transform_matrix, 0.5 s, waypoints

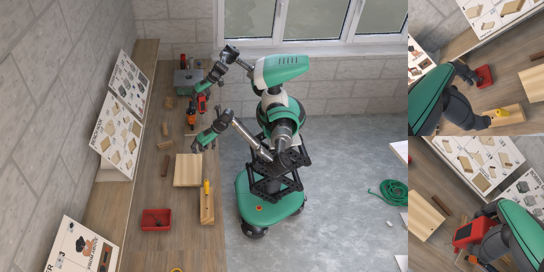R 469 66 1203, 1 -5 -100, 99 13 1, 36, tips 10 22 124, 22 71 125, 5 75 126, -13 67 122, -28 68 109. L 467 396 1168, 0 0 -100, -98 -20 0, 70, tips 15 -4 124, 24 -89 125, 7 -89 125, -10 -40 66, -21 -39 60. Base. Camera 476 1459 2256, -1 -73 -69, -100 3 -3
right matrix: -0.132 0.991 0.014 0.469 0.990 0.132 -0.049 0.066 -0.050 0.007 -0.999 1.203; gripper: 0.036; thumb: 0.010 0.022 0.124; index: 0.022 0.071 0.125; middle: 0.005 0.075 0.126; ring: -0.013 0.067 0.122; little: -0.028 0.068 0.109
left matrix: 0.196 -0.981 0.000 0.467 -0.981 -0.196 -0.001 0.396 0.001 0.000 -1.000 1.168; gripper: 0.070; thumb: 0.015 -0.004 0.124; index: 0.024 -0.089 0.125; middle: 0.007 -0.089 0.125; ring: -0.010 -0.040 0.066; little: -0.021 -0.039 0.060
base: 0.000 0.000 0.000

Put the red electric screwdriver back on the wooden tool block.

right matrix: -0.132 0.991 0.014 0.469 0.990 0.133 -0.051 0.068 -0.053 0.007 -0.999 1.204; gripper: 0.021; thumb: 0.013 0.061 0.108; index: 0.020 0.047 0.118; middle: 0.005 0.060 0.122; ring: -0.012 0.062 0.120
left matrix: 0.196 -0.981 0.001 0.467 -0.981 -0.196 -0.003 0.397 0.003 0.000 -1.000 1.167; ring: -0.010 -0.040 0.065
base: 0.000 0.116 0.001
